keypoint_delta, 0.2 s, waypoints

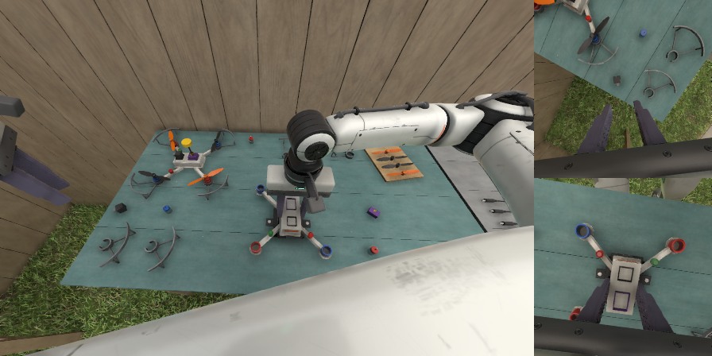R 65 439 212, 0 100 -1, -100 0 5, 47. L -483 353 221, 0 100 0, 59 0 -81, 42. Base. Camera 514, 0 80 60, 100 0 0

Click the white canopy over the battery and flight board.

R500510499489500503511500501 L500500501 B500500500
